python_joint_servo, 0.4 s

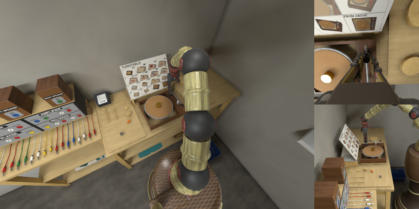R joints 22 35 14 79 0 52 -24, 661 -257 143, 0 1 -100, 3 -100 -1, 20. Torso joints 277. Base. Camera 47 158 900, 54 -24 -81, -41 -91 0
arm.servo_j([0.391, 0.611, 0.250, 1.372, 0.006, 0.909, -0.427])
arm.gripper.move(0.020)
torso.move(0.277)
base.move(0.000, 0.000, 0.000)

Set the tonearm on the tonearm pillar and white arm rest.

arm.servo_j([0.391, 0.618, 0.254, 1.371, 0.006, 0.900, -0.427])
arm.gripper.move(0.000)
